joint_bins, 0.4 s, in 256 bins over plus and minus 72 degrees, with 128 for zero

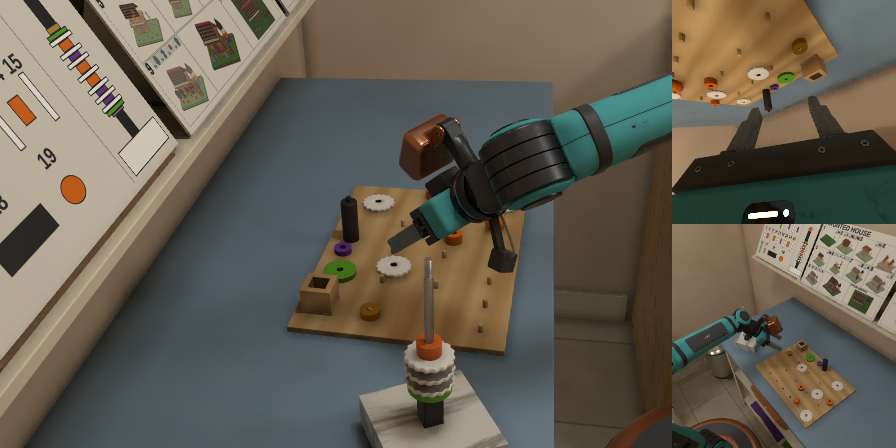R joints -23 -18 123 -48 56 79, 563 64 968, 60 -41 -68, 57 82 1, 65. Camera 423 1002 1564, 22 -83 -52, -97 -22 -7

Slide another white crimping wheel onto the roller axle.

146 139 124 139 129 131 150
